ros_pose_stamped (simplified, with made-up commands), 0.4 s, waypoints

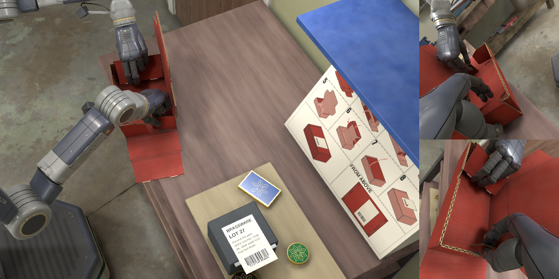R 532 -59 802, 24 -19 -95, 60 80 -1, 0, tips 17 42 122, 24 53 124, 9 55 123, -10 43 56, -22 42 51. L 531 129 794, 2 -14 -99, 21 97 -13, 49, tips 15 -14 125, 23 -78 126, 6 -78 125, -10 -41 67, -22 -40 58. Base. Camera 321 -788 1878, 24 48 -84, 90 -44 0
right_pose: {position: {x: 0.5323, y: -0.0588, z: 0.8021}, orientation: {x: 0.311, y: 0.937, z: -0.054, w: 0.147}}
right_gripper: {position: 0.0000}
right_thumb: {thumb_x: 0.0167, thumb_y: 0.0419, thumb_z: 0.1222}
right_index: {index_x: 0.0240, index_y: 0.0531, index_z: 0.1239}
right_middle: {middle_x: 0.0092, middle_y: 0.0552, middle_z: 0.1231}
right_ring: {ring_x: -0.0101, ring_y: 0.0426, ring_z: 0.0562}
right_little: {little_x: -0.0219, little_y: 0.0418, little_z: 0.0510}
left_pose: {position: {x: 0.5310, y: 0.1290, z: 0.7937}, orientation: {x: 0.105, y: 0.992, z: -0.069, w: 0.015}}
left_gripper: {position: 0.0490}
left_thumb: {thumb_x: 0.0146, thumb_y: -0.0143, thumb_z: 0.1252}
left_index: {index_x: 0.0225, index_y: -0.0783, index_z: 0.1255}
left_middle: {middle_x: 0.0059, middle_y: -0.0782, middle_z: 0.1253}
left_ring: {ring_x: -0.0098, ring_y: -0.0408, ring_z: 0.0674}
left_little: {little_x: -0.0218, little_y: -0.0396, little_z: 0.0581}
base: {forward: 0.0000, left: 0.0000, turn_left: 0.000}

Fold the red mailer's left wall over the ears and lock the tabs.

right_pose: {position: {x: 0.5323, y: -0.0599, z: 0.7987}, orientation: {x: 0.313, y: 0.937, z: -0.058, w: 0.144}}
right_gripper: {position: 0.0004}
right_thumb: {thumb_x: 0.0220, thumb_y: 0.0678, thumb_z: 0.1083}
right_index: {index_x: 0.0208, index_y: 0.0416, index_z: 0.1187}
right_middle: {middle_x: 0.0050, middle_y: 0.0412, middle_z: 0.1156}
right_ring: {ring_x: -0.0103, ring_y: 0.0428, ring_z: 0.0561}
right_little: {little_x: -0.0215, little_y: 0.0419, little_z: 0.0510}
left_pose: {position: {x: 0.5294, y: 0.1350, z: 0.7996}, orientation: {x: 0.105, y: 0.982, z: -0.158, w: 0.011}}
left_gripper: {position: 0.0501}
left_thumb: {thumb_x: 0.0146, thumb_y: -0.0140, thumb_z: 0.1241}
left_index: {index_x: 0.0226, index_y: -0.0786, index_z: 0.1256}
left_middle: {middle_x: 0.0058, middle_y: -0.0784, middle_z: 0.1254}
left_ring: {ring_x: -0.0098, ring_y: -0.0395, ring_z: 0.0726}
left_little: {little_x: -0.0210, little_y: -0.0395, little_z: 0.0594}
base: {forward: 0.0001, left: 0.0000, turn_left: 0.000}
